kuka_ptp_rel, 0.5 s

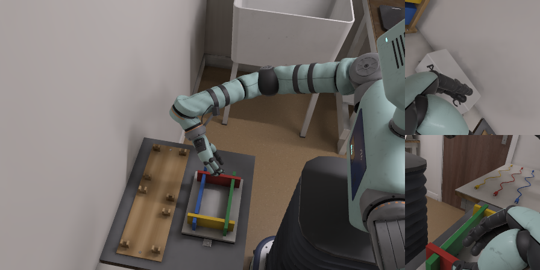R joints 63 29 -50 68 149 -115 -6, 424 -51 102, -59 -7 -80, -18 98 5, 18, tips 15 25 104, 19 57 105, 4 55 102. L joints -21 49 36 135 82 -55 120, 399 383 264, 65 -74 -15, -63 -64 44, 81, tips 13 10 103, 18 -89 104, 3 -89 105. Torso joints 241. Base. Camera 374 611 1032, 11 -63 -77, -98 -21 4

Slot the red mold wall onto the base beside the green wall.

R: PTP_REL {A1 -2.47, A2 16.32, A3 4.96, A4 13.40, A5 6.32, A6 2.81, A7 6.93}
R: GRIP(27.1)
R: SET_thumb({thumb_x -0.3, thumb_y -1.8, thumb_z 0.9})
R: SET_index({index_x -1.0, index_y 1.0, index_z 0.3})
R: SET_middle({middle_x -1.0, middle_y 1.6, middle_z 1.0})
L: PTP_REL {A1 0.01, A2 0.00, A3 -0.01, A4 -0.20, A5 0.16, A6 0.08, A7 -0.23}
